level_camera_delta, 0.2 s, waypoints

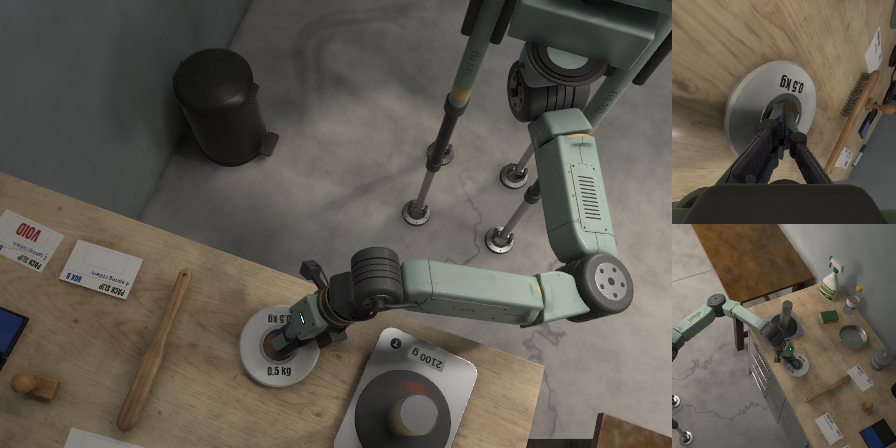R -94 951 150, -58 78 -21, -74 -62 -26, 0. Camera 1883, -1 94 35, 100 1 0

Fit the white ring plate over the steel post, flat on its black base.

R518503533501502499501
